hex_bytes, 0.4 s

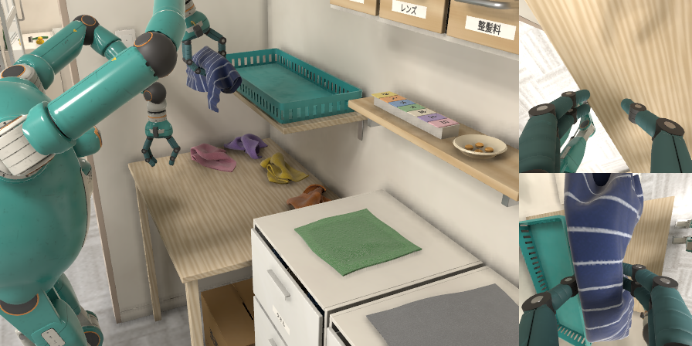R -141 368 1432, 34 93 14, -86 37 -35, 46, tips 0 -38 146, 12 25 146, -12 25 147. L -343 744 1649, 0 100 -1, 99 0 -11, 44, tips 0 31 146, 12 -30 147, -12 -30 147. Base. Camera 868, -1 43 90, 100 3 0

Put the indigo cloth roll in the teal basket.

800800800800800800C14800800800800800800800800800800800800800800800A6D80080080080080080080080080089C830800
